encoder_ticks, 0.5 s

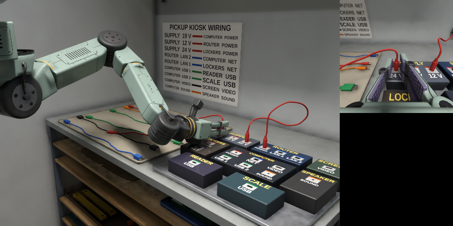R joints -17 107 118 125 164 95 -125, 770 -229 877, 98 0 -21, 0 -100 1, 18. Torso joints 615. Base. Camera 6 -833 1207, 64 71 -28, 74 -67 -1
1849,3262,3387,3471,3910,3128,631,18,615,0,0,2048

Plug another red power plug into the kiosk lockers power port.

1835,3272,3354,3495,3865,3124,646,22,615,0,0,2048
